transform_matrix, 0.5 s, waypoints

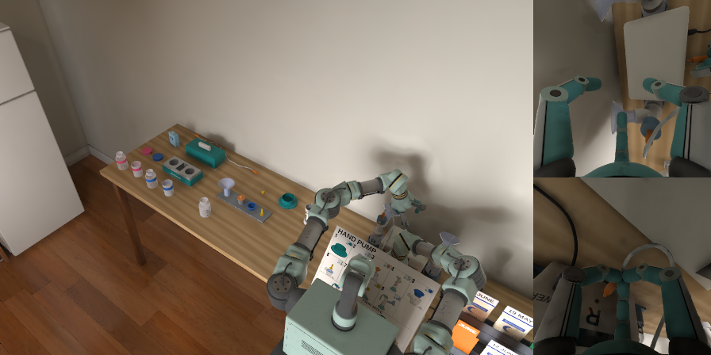R 537 13 43, 7 7 -99, -9 99 7, 1, tips 0 -9 133, 8 5 132, -6 5 131. L 704 50 230, 32 -29 -90, -90 -38 -20, 66, tips 0 41 143, 36 -21 144, -36 -21 144. Base. Camera -581 -174 1468, 60 44 -67, 60 -80 1
right matrix: -0.994 -0.088 0.071 0.537 -0.083 0.994 0.072 0.013 -0.077 0.066 -0.995 0.043; gripper: 0.001; thumb: 0.000 -0.009 0.133; index: 0.008 0.005 0.132; middle: -0.006 0.005 0.131
left matrix: 0.289 -0.902 0.322 0.704 -0.877 -0.384 -0.288 0.050 0.383 -0.199 -0.902 0.230; gripper: 0.066; thumb: 0.000 0.041 0.143; index: 0.036 -0.021 0.144; middle: -0.036 -0.021 0.144
base: 0.000 0.000 0.000

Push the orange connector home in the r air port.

right matrix: -0.994 -0.088 0.070 0.537 -0.083 0.994 0.072 0.012 -0.076 0.066 -0.995 0.043; gripper: 0.000; thumb: 0.000 0.004 0.123; index: -0.008 -0.004 0.118; middle: 0.007 -0.004 0.119
left matrix: 0.253 -0.946 0.204 0.702 -0.957 -0.275 -0.088 0.033 0.140 -0.173 -0.975 0.160; gripper: 0.067; middle: -0.036 -0.021 0.143
